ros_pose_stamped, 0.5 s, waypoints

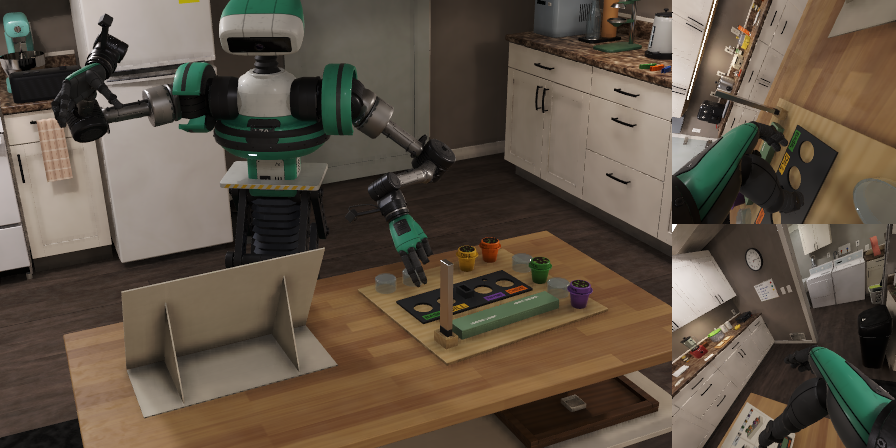R 557 -233 541, 68 51 -53, 59 -80 -2, 96, tips 15 -12 123, 21 106 124, 4 106 125, -13 107 122, -28 104 102. L 390 449 88, -8 36 -93, -97 -24 -1, 69, tips 15 -4 124, 24 -89 126, 6 -89 126, -10 -40 66, -21 -39 60. Base. Camera 2175 525 983, -91 -14 -39, -13 99 -4
right_pose: {position: {x: 0.5572, y: -0.2325, z: 0.5412}, orientation: {x: -0.832, y: -0.269, z: -0.458, w: 0.161}}
right_gripper: {position: 0.0960}
right_thumb: {thumb_x: 0.0149, thumb_y: -0.0121, thumb_z: 0.1231}
right_index: {index_x: 0.0211, index_y: 0.1057, index_z: 0.1242}
right_middle: {middle_x: 0.0040, middle_y: 0.1063, middle_z: 0.1253}
right_ring: {ring_x: -0.0125, ring_y: 0.1067, ring_z: 0.1216}
right_little: {little_x: -0.0281, little_y: 0.1044, little_z: 0.1022}
left_pose: {position: {x: 0.3904, y: 0.4486, z: 0.0884}, orientation: {x: -0.775, y: 0.604, z: 0.144, w: 0.119}}
left_gripper: {position: 0.0693}
left_thumb: {thumb_x: 0.0146, thumb_y: -0.0043, thumb_z: 0.1244}
left_index: {index_x: 0.0237, index_y: -0.0887, index_z: 0.1255}
left_middle: {middle_x: 0.0064, middle_y: -0.0887, middle_z: 0.1256}
left_ring: {ring_x: -0.0096, ring_y: -0.0403, ring_z: 0.0656}
left_little: {little_x: -0.0211, little_y: -0.0389, little_z: 0.0597}
base: {forward: 0.0000, left: 0.0000, turn_left: 0.000}

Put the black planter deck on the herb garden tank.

right_pose: {position: {x: 0.5574, y: -0.2327, z: 0.5410}, orientation: {x: -0.832, y: -0.268, z: -0.458, w: 0.160}}
right_index: {index_x: 0.0211, index_y: 0.1056, index_z: 0.1243}
right_ring: {ring_x: -0.0126, ring_y: 0.1067, ring_z: 0.1216}
left_pose: {position: {x: 0.3542, y: 0.5630, z: 0.0651}, orientation: {x: -0.870, y: 0.454, z: 0.163, w: 0.099}}
left_thumb: {thumb_x: 0.0146, thumb_y: -0.0044, thumb_z: 0.1244}
left_index: {index_x: 0.0237, index_y: -0.0889, index_z: 0.1256}
left_middle: {middle_x: 0.0064, middle_y: -0.0888, middle_z: 0.1257}
left_ring: {ring_x: -0.0097, ring_y: -0.0399, ring_z: 0.0650}
left_little: {little_x: -0.0208, little_y: -0.0388, little_z: 0.0598}
